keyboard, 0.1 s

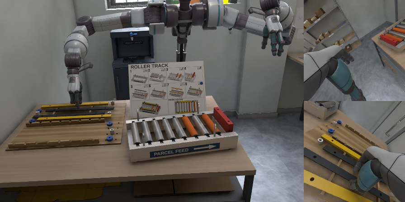R -451 602 1319, 0 100 7, -1 7 -100, 15, tips 21 33 153, 23 83 155, 9 54 93. L 601 332 1312, 0 100 0, -4 0 100, 119, tips 21 14 152, 30 -130 154, 6 -130 154. Base. Camera 1512, -2 42 91, 100 5 0

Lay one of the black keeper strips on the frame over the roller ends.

R> f6 x1
